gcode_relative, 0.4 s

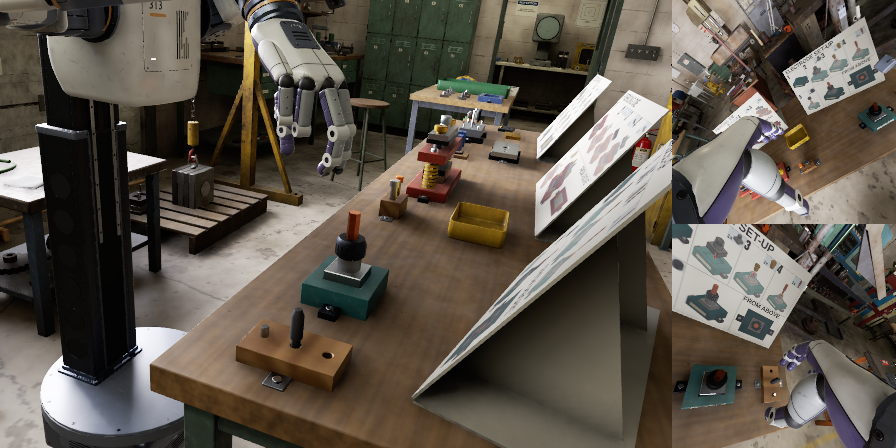R 620 -409 1057, 0 0 -100, 86 -51 0, 65, tips 15 7 124, 24 87 125, 6 87 125, -10 40 66, -22 39 59. L 517 -59 1269, 0 0 -100, -100 0 0, 96, tips 15 12 123, 21 -106 124, 4 -106 125, -13 -107 122, -28 -104 102. Camera 832 -930 1192, -29 89 -36, 93 35 10

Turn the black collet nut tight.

T1 G91 G1 X-1.3 Y-2.0 Z0.4 A0.0 B0.0 C0.3 S65.1
T2 G91 G1 X0.0 Y0.1 Z0.0
